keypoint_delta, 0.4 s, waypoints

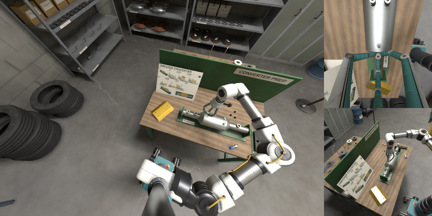R 373 807 371, 0 100 0, -74 0 -68, 12, tips 0 -12 199, 11 7 199, -11 7 199. Base. Camera 992, 0 89 46, 100 1 0

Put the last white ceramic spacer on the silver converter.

R518506490491501491510501508t500510497i487492495m513493495 B500500500
